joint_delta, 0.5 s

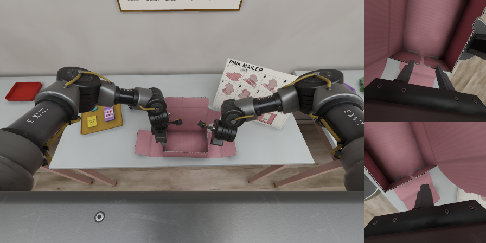R joints 71 21 -118 103 -53 -48 86, 473 -159 117, 40 -1 -92, 90 -18 40, 0. L joints 71 9 -116 81 -58 -15 73, 462 96 86, 0 0 -100, -100 -1 0, 55. Torso joints 929. Base. Head 0 59. Camera 116 0 829, 52 0 -86, 0 -100 0

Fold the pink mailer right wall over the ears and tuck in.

R466621601459482663701501 L496499498497504498499501
